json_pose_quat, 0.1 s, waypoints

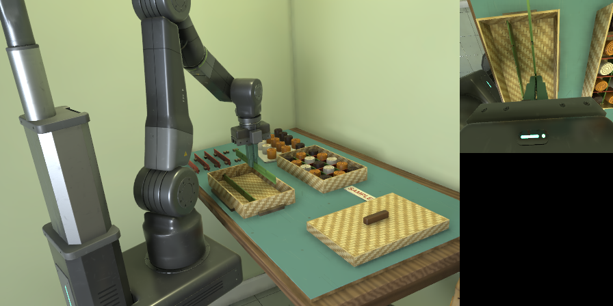R 405 70 105, 1 3 -100, 96 -29 0, 2. Base. Camera -353 -773 554, 59 74 -34, 75 -65 -10
{"arm": {"position": [0.405, 0.070, 0.105], "rotation": [0.009, -0.803, -0.596, -0.013], "gripper": 0.002}, "base": [0.000, 0.000, 0.000]}

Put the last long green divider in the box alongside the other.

{"arm": {"position": [0.405, 0.069, 0.076], "rotation": [0.012, -0.803, -0.596, -0.015], "gripper": 0.000}}
